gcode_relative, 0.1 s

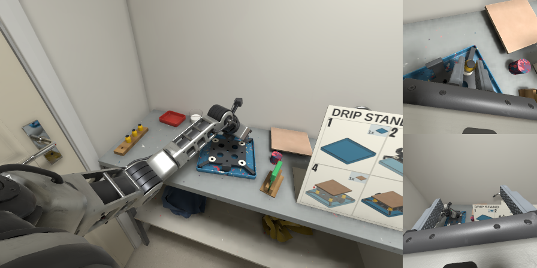R 397 -179 585, 86 48 -19, 49 -87 0, 110. L 663 207 68, 68 -19 -71, -27 -96 0, 20. Base. Head 33 38. Camera 113 47 500, 66 43 -61, 55 -84 0

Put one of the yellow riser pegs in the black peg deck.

T2 G91 G1 X0.6 Y-0.3 Z-1.1 A0.0 B0.0 C0.0 S0.5
